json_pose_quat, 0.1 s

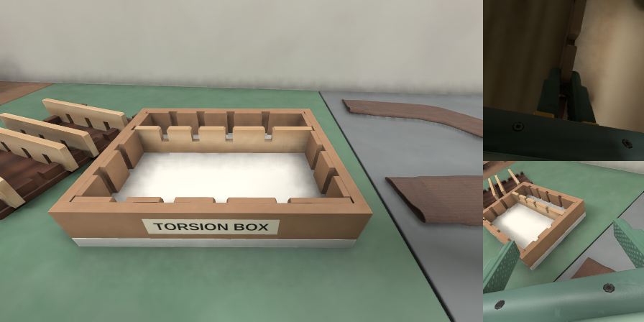R 465 -273 723, 67 65 -35, 69 -72 -3, 110. L 673 87 42, 32 -55 -77, -88 13 -46, 10. Base. Head -3 38. Camera 324 -4 756, 79 -4 -62, -5 -100 0
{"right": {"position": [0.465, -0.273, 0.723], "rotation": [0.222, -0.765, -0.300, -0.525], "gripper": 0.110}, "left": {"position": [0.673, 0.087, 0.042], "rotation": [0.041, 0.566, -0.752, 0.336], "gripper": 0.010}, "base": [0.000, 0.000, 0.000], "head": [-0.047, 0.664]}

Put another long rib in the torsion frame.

{"right": {"position": [0.464, -0.272, 0.723]}, "left": {"position": [0.660, 0.113, 0.063], "rotation": [0.054, 0.564, -0.756, 0.328], "gripper": 0.000}}
